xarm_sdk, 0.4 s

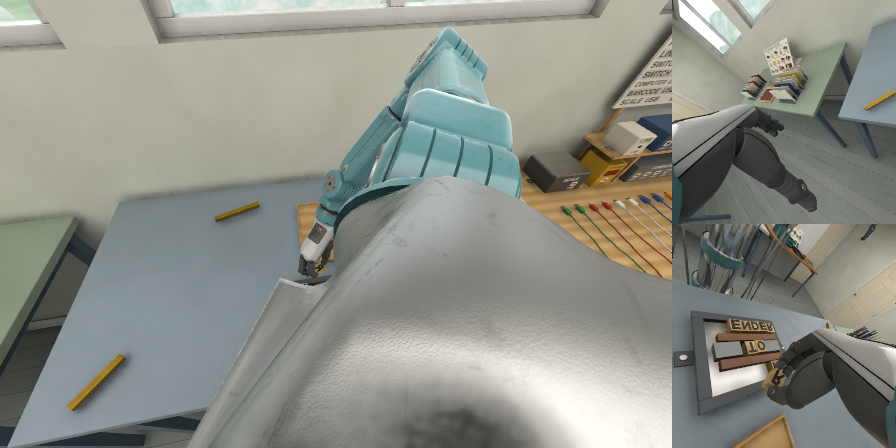R 213 -389 81, 0 0 -100, 36 93 0, 23, tips 15 27 124, 23 65 125, 6 65 125. L 407 309 380, 0 0 -100, -100 0 0, 96, tips 15 12 123, 21 -106 124, 4 -106 125. Base. Head -70 51. Camera 48 -72 685, 22 -60 -77, -94 -34 0
right.set_servo_cartesian([212.8, -389.3, 81.0, 179.9, 0.1, 158.7])
right.set_gripper_position(206)
right.move_thumb(14.8, 27.1, 124.0)
right.move_index(23.3, 65.4, 124.9)
right.move_middle(6.4, 65.3, 125.2)
left.set_servo_cartesian([406.7, 309.3, 379.7, -180.0, 0.0, -90.0])
left.set_gripper_position(850)
left.move_thumb(15.2, 12.0, 123.1)
left.move_index(21.2, -105.7, 124.2)
left.move_middle(4.1, -106.2, 125.3)
base.move(0.0, 0.0, 0.0)
head.move(-69.9, 50.6)

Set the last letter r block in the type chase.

right.set_servo_cartesian([161.9, -393.0, 73.5, 179.9, -0.1, 199.0])
right.set_gripper_position(75)
right.move_thumb(16.2, 39.4, 120.4)
right.move_index(22.5, 58.7, 123.2)
right.move_middle(5.9, 59.9, 123.1)
left.set_servo_cartesian([406.7, 309.4, 379.6, -180.0, 0.0, -90.0])
